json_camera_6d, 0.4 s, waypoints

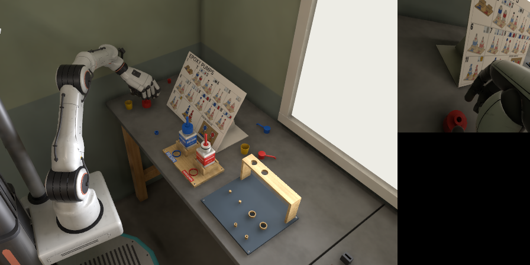R -264 -180 1763, 6 65 76, 97 14 -20, 33, tips 22 29 160, 22 105 162, 9 62 105, -14 57 94, -30 55 84. Base. Camera 1942, -1 -73 -68
{"arm": {"position": [-0.264, -0.180, 1.763], "rotation": [0.231, -0.747, 0.623, 0.971, 0.137, -0.195], "gripper": 0.033, "thumb": [0.022, 0.029, 0.160], "index": [0.022, 0.105, 0.162], "middle": [0.009, 0.062, 0.105], "ring": [-0.014, 0.057, 0.094], "little": [-0.030, 0.055, 0.084]}, "base": [0.000, 0.000, 0.000]}

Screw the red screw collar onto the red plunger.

{"arm": {"position": [-0.268, -0.146, 1.793], "rotation": [0.223, -0.748, 0.625, 0.973, 0.131, -0.190], "gripper": 0.033, "thumb": [0.022, 0.028, 0.161], "index": [0.022, 0.105, 0.162], "middle": [0.009, 0.062, 0.106], "ring": [-0.014, 0.057, 0.094], "little": [-0.030, 0.056, 0.084]}, "base": [0.000, 0.000, 0.000]}
